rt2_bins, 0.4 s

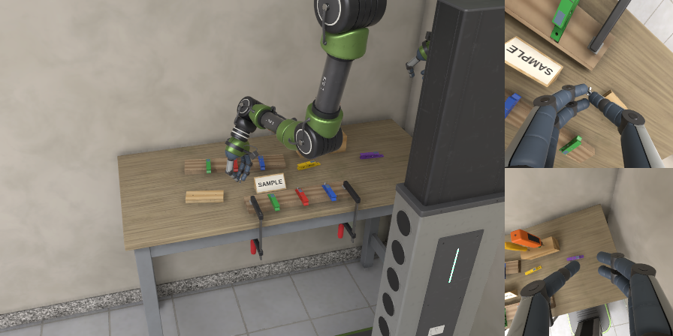R 507 -272 361, 50 -5 -87, -21 -98 -6, 25, tips 0 -22 145, 12 20 146, -12 21 146. L 451 393 92, 2 -2 -100, -48 88 -3, 0, tips 0 8 145, 12 -10 147, -12 -6 146. Base. Camera -956 724 1038, 82 -22 -53, -27 -96 -1

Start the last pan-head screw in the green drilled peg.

0 128 128 128 128 128 128 205 128 128 128 128 128 128 128 128 128 107 73 112 128 127 133 255 128 128 128 128 128 128 128 128 128 128 128 128
